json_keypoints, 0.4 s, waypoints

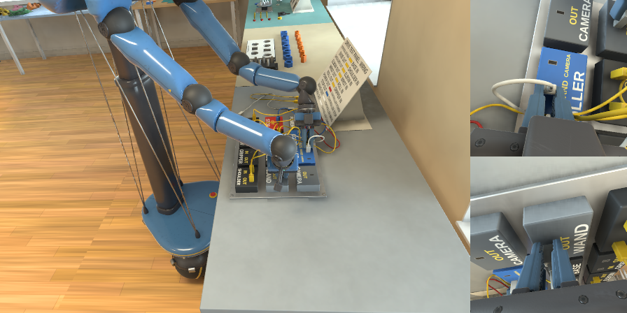R 633 -226 59, -18 48 -86, -94 -35 1, 15. L 677 -39 62, 20 -55 -81, -94 -34 1, 15. Base. Camera 906 -1066 807, -38 71 -60, 91 41 -9
{"right": {"points": [654.7, -283.4, 162.1, 648.9, -219.7, 59.1, 616.4, -231.7, 59.4]}, "left": {"points": [653.0, 27.8, 158.9, 660.3, -44.7, 62.0, 693.0, -32.8, 61.7]}, "base": [0.0, 0.0, 0.000]}

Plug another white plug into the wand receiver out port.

{"right": {"points": [656.2, -283.2, 163.4, 656.8, -218.3, 59.5, 610.2, -235.4, 60.4]}, "left": {"points": [654.8, 26.6, 160.6, 653.7, -47.4, 62.9, 700.4, -30.3, 62.1]}, "base": [-0.1, 0.3, 0.000]}
